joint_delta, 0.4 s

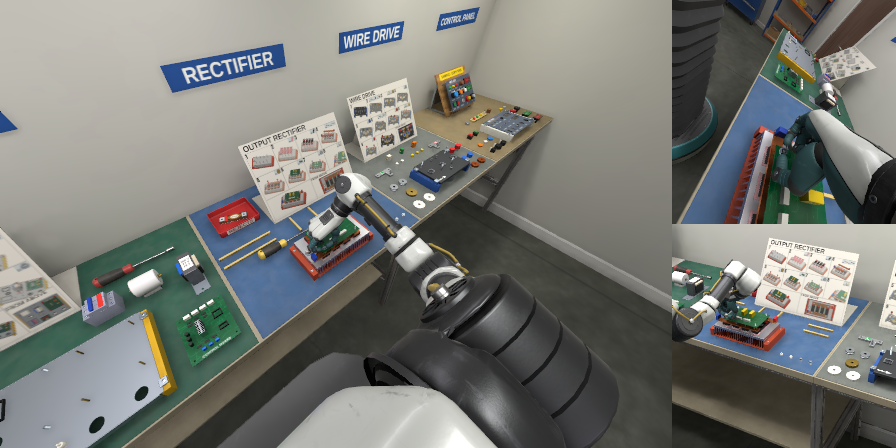R joints 15 37 93 78 -95 -70, 423 -312 83, 1 9 -100, 17 98 9, 7, tips 17 31 107, 18 63 108, 6 44 74, -10 40 66, -21 39 60. Torso joints 447. Base. Head -40 48. Camera 53 -55 699, 51 -43 -74, -64 -77 0

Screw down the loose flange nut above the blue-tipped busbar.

R501499500499500501493t500505500i501494500m500500500r500500500l500500500 B500500500
